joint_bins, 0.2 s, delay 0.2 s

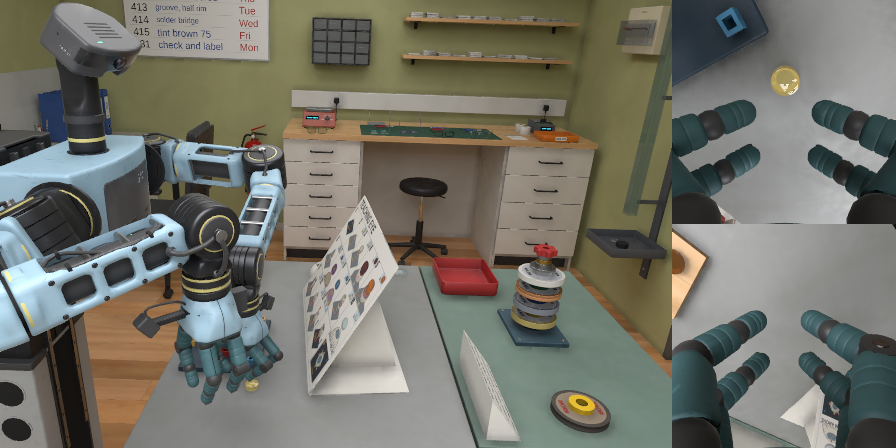R joints 117 91 -103 131 99 -101 -89, 339 -338 199, 0 0 -100, -64 77 0, 24, tips 19 -20 132, 19 20 131, -19 20 131, -19 -20 131. L joints 92 -6 -107 91 -89 72 69, 340 -112 44, 0 0 -100, 89 -46 0, 33, tips 19 24 110, 19 -25 109, -19 -25 110, -19 25 110. Torso joints 727. Base. Camera 493 -916 638, 1 94 -34, 100 0 3

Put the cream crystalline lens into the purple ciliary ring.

128 128 128 128 128 128 128 54 128 128 128 128 128 128 128 128 128 128 128 128 122 126 123 123 124 124 127 75 128 128 128 128 128 128 128 128 128 128 128 128 128 128 128 128
